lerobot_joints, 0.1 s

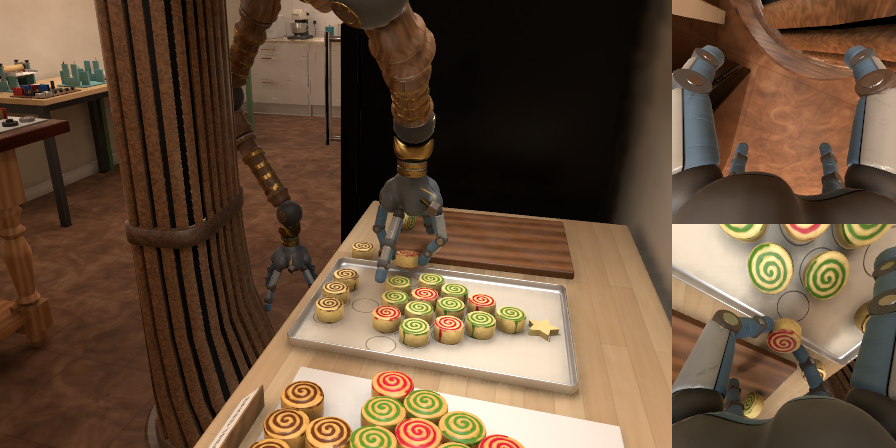R joints 43 88 -133 123 62 -57 -73, 471 -192 928, 0 0 -100, -95 31 0, 46, tips 0 -33 179, 136 0 166, 0 32 179, -135 0 166. L joints -32 -43 5 84 6 -41 86, 66 298 524, -1 0 -100, -47 -88 0, 195, tips 0 110 179, 110 0 179, 0 -110 179, -110 0 179. Torso joints 522. Base. Camera 540 -1284 1442, -19 91 -38, 98 20 0
{"right_j1.pos": 43.5, "right_j2.pos": 87.9, "right_j3.pos": -132.6, "right_j4.pos": 122.6, "right_j5.pos": 61.7, "right_j6.pos": -56.6, "right_j7.pos": -73.3, "right_grip.pos": 23, "right_thumb_x.pos": 0.0, "right_thumb_y.pos": -33.0, "right_thumb_z.pos": 179.0, "right_index_x.pos": 135.6, "right_index_y.pos": 0.1, "right_index_z.pos": 165.7, "right_middle_x.pos": -0.2, "right_middle_y.pos": 32.4, "right_middle_z.pos": 179.2, "right_ring_x.pos": -135.2, "right_ring_y.pos": 0.0, "right_ring_z.pos": 166.4, "left_j1.pos": -32.2, "left_j2.pos": -43.4, "left_j3.pos": 5.3, "left_j4.pos": 83.9, "left_j5.pos": 5.8, "left_j6.pos": -40.9, "left_j7.pos": 86.1, "left_grip.pos": 100, "left_thumb_x.pos": 0.0, "left_thumb_y.pos": 109.7, "left_thumb_z.pos": 178.9, "left_index_x.pos": 109.7, "left_index_y.pos": 0.0, "left_index_z.pos": 178.8, "left_middle_x.pos": 0.0, "left_middle_y.pos": -109.8, "left_middle_z.pos": 178.8, "left_ring_x.pos": -109.8, "left_ring_y.pos": 0.0, "left_ring_z.pos": 178.8, "t1.pos": 522.1, "forward.pos": 0.0, "left.pos": 0.0, "turn_left.pos": 0.0}

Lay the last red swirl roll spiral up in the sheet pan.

{"right_j1.pos": 44.7, "right_j2.pos": 91.5, "right_j3.pos": -134.0, "right_j4.pos": 124.8, "right_j5.pos": 62.8, "right_j6.pos": -54.6, "right_j7.pos": -81.6, "right_grip.pos": 16, "right_thumb_x.pos": 0.0, "right_thumb_y.pos": -30.6, "right_thumb_z.pos": 178.1, "right_index_x.pos": 135.6, "right_index_y.pos": 0.0, "right_index_z.pos": 165.8, "right_middle_x.pos": 0.1, "right_middle_y.pos": 28.1, "right_middle_z.pos": 178.0, "right_ring_x.pos": -135.1, "right_ring_y.pos": 0.0, "right_ring_z.pos": 166.5, "left_j1.pos": -32.2, "left_j2.pos": -43.4, "left_j3.pos": 5.3, "left_j4.pos": 83.8, "left_j5.pos": 5.8, "left_j6.pos": -40.8, "left_j7.pos": 86.0, "left_grip.pos": 100, "left_thumb_x.pos": 0.0, "left_thumb_y.pos": 109.7, "left_thumb_z.pos": 178.9, "left_index_x.pos": 109.7, "left_index_y.pos": 0.0, "left_index_z.pos": 178.8, "left_middle_x.pos": 0.0, "left_middle_y.pos": -109.8, "left_middle_z.pos": 178.8, "left_ring_x.pos": -109.8, "left_ring_y.pos": 0.0, "left_ring_z.pos": 178.8, "t1.pos": 522.3, "forward.pos": -0.1, "left.pos": -0.2, "turn_left.pos": 0.0}
